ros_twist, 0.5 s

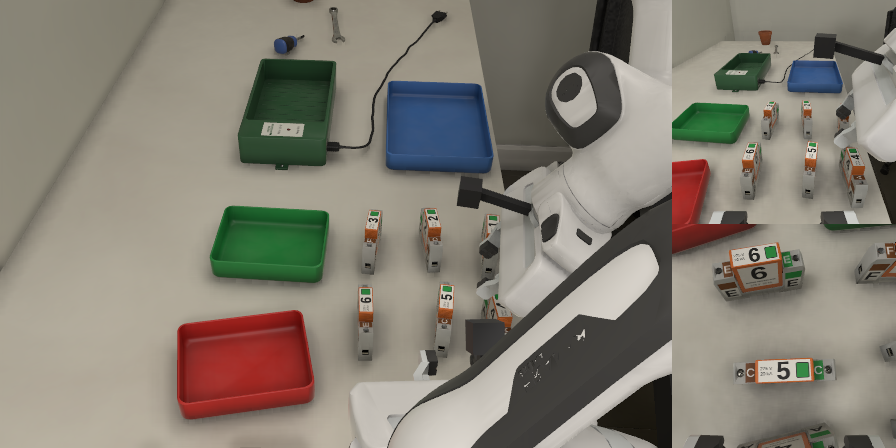R 411 105 127, 59 4 -81, 7 -100 0, 56. L 429 322 201, 32 -94 -13, -95 -32 -2, 34. Camera 426 741 717, 20 -73 -65, -96 -27 0

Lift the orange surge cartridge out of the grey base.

right_twist: {linear: {x: 0.016, y: 0.001, z: -0.023}, angular: {x: -0.01, y: 0.00, z: 0.03}}
right_gripper: {position: 0.056}
left_twist: {linear: {x: 0.000, y: 0.000, z: 0.000}, angular: {x: 0.00, y: 0.00, z: 0.00}}
left_gripper: {position: 0.034}
